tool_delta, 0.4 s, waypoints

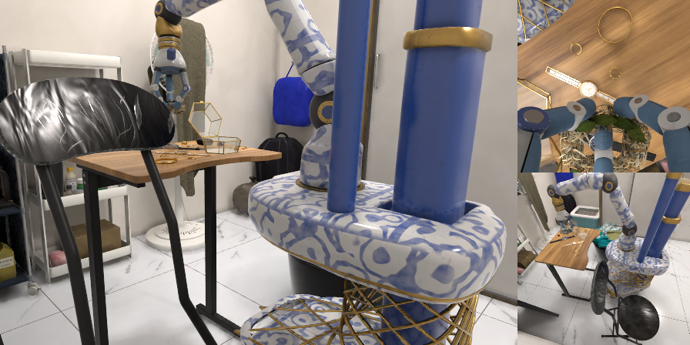R -243 43 1076, 3 98 -18, -97 8 24, 19, tips 0 -17 146, 16 10 146, -15 8 147. Base. Camera 875, 0 21 98, 100 -2 0

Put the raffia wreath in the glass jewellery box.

R431390515507512504485t500504498i493498497m508495496 B500500500
